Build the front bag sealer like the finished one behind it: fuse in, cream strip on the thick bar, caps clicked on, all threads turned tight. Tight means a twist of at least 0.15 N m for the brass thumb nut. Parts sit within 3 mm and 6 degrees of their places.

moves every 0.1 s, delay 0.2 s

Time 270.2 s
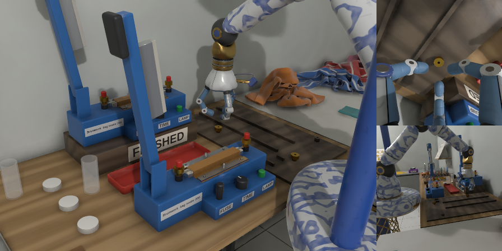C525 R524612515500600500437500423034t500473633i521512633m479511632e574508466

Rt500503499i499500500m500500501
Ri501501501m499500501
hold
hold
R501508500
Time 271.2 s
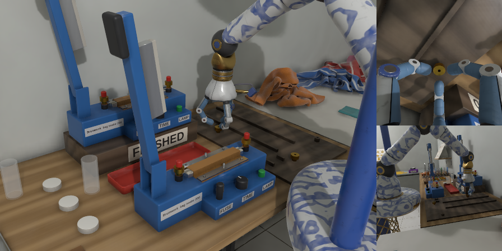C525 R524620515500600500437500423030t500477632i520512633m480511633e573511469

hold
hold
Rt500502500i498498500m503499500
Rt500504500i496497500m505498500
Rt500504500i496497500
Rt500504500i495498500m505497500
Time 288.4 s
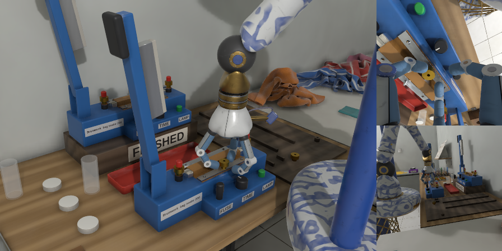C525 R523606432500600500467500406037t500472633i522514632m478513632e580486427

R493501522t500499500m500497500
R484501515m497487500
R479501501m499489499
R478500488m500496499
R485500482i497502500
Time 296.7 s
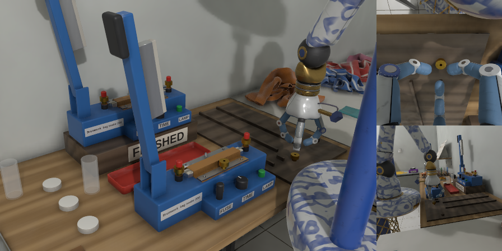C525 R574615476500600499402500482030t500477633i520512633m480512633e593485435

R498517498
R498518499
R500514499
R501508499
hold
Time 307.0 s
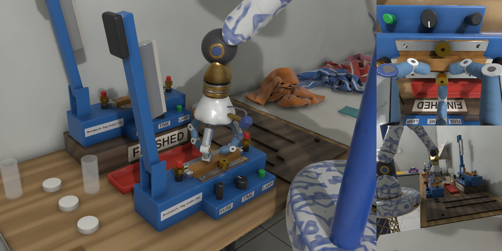C525 R515606447500600500402500481039t500475632i522513633m475519634e574489431

R477500508t500500501m500499500
R480501497i491503499
R488500485i492501498
R497499475i498500499
R505500475t500502499
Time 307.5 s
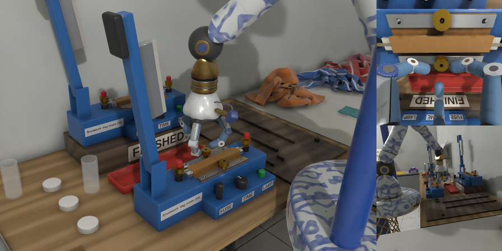C525 R508606452501600500402501481036t500474633i524513633m478513632e568492435

R511500483i501499500
R519500498t500504498
R524499510t500501499
R518500516
R508501519
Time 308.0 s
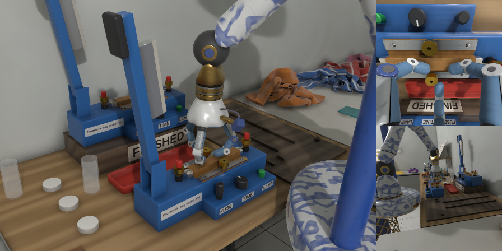C525 R512606444500600500402500481036t500474633i522513632m478516633e572490431

R493501518m503493498
R481500515m501498499
R477500507
R479501498m500501500
R488501486i493501499
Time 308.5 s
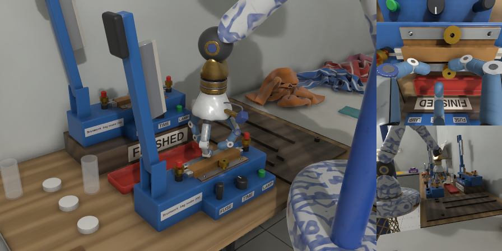C525 R512606452501600500402500481039t500474632i530508633m478512632e571491435

R497499475i498501500
R505499474i499500500
R512500483
R519500498t500504499
R524499509t500501500
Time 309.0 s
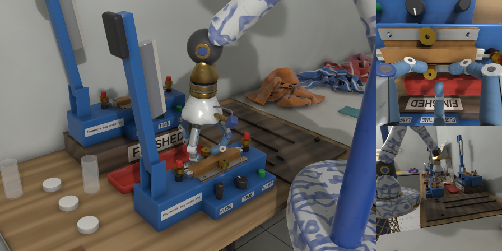C525 R508606445500600500402500481037t500471633i522513632m478513632e569491433

R519500510
R512501505t500499500m501491499
Rm505492498
Rm505493497
Rm506494497
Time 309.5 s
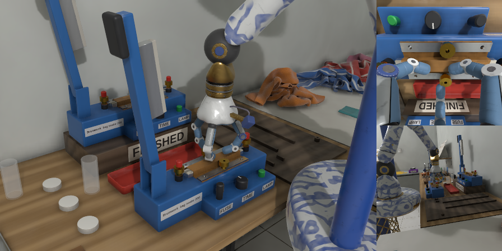C525 R516606447500600500402500481039t500475632i522513632m474517634e574489431

hold
R499500505m506497498
R496500514
R489500517m501502500
R481500515m498503501
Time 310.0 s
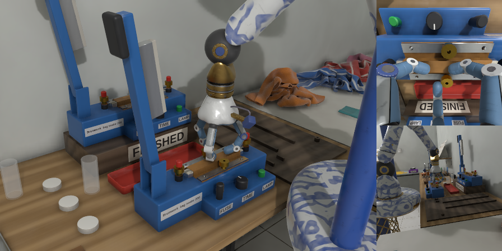C525 R517606448500600500402500481034t500474632i522513632m478509632e574489432

R477500508i498502500m497504501e485508504
R479501498i493502499
R488500485i493501498
R497499475i497501499
R505500475i499501500
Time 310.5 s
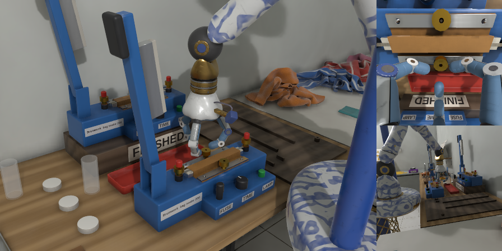C525 R507606452501600500402501481036t500474632i524513633m478512632e568493435

R512500483t500506498
R520500498t500505499
R524499509t500501500
R518500516
R508501519m502493499
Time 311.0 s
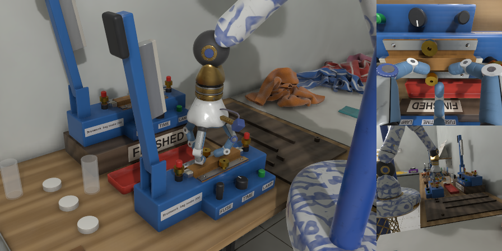C525 R512606444500600500402500481036t500474632i522513632m478516632e571490430

R493501518m503493499
R481500516m501497500
R477500508i498502500m500499500
R479501498i492503499
R488501485i493501498
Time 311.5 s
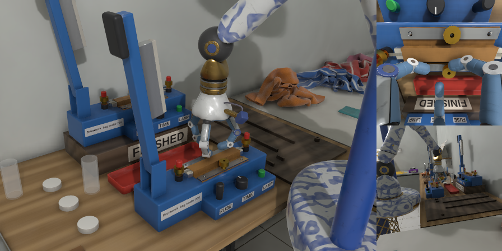C525 R512606452500600500402500481039t500474632i530510634m478513632e571491434

R497499475i498500499
R505500475
R512500483t500506498
R519500498
R524499509t500501500
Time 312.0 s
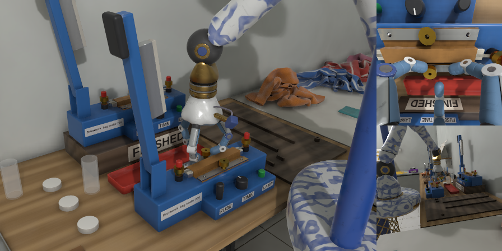C525 R508606445500600500402500481037t500471634i522513632m478513632e569491432

R518500515
R508501519t500499500m502493499
R493501518m503493498
R481500515m501497499
R477500508m500499500
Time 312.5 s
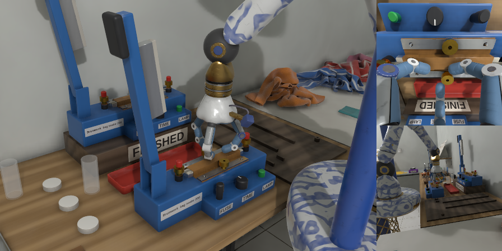C525 R516606450500600500402500481036t500474633i522513632m477515633e574489432

R480501498i493502499
R488501485i493501499
R497499475i498500500
R505499475
R512500484t500506499
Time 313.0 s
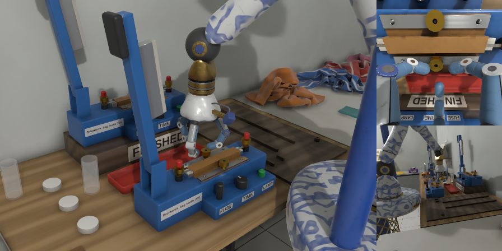C525 R507606450501600500402501481037t500472633i523513632m478513633e568493434

R519500498t500504499
R524499509t500501500
R518500515m499497500
R508501519m502493498
R493501518m503493498
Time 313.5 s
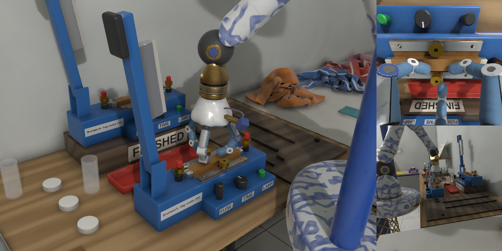C525 R514606445499600501402500481038t500475632i522513632m477522634e573489431

R480500515m501497499
R477500508m499499500
R480501498i493503499
R488501485i493501498
R497499475i498501499
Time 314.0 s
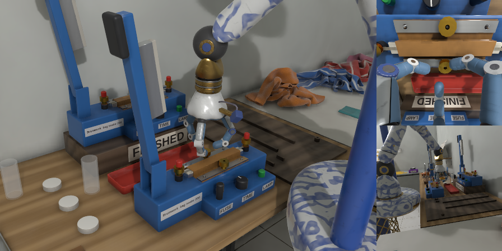C525 R509606453500600500402500481038t500474633i528512634m478512632e570492435

R505500475
R512500483t500505498
R519500497t500504498
R524499510t500501499
R518500516t500499500m500497500
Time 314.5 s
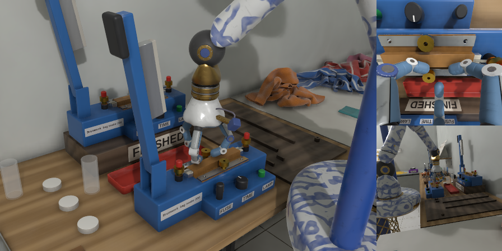C525 R509606443500600500402500481036t500474633i522513632m477513632e570491431

R508501520t500499501m500491500
R495501519m502491499
R481500515m500496499
R477500508i498502501m499498500
R478501498i493505500
